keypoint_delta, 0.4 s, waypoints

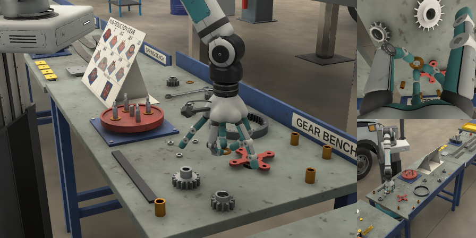R 105 496 1036, 0 100 0, 57 0 82, 28, tips 0 -22 133, 102 -33 138, 12 18 133, -13 17 133, -95 -31 142. Base. Camera 584, -1 37 93, 100 2 0

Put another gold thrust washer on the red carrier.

R491499508507500513490500489t500506496i494502504m497494496r504495496l506502503 B500500500
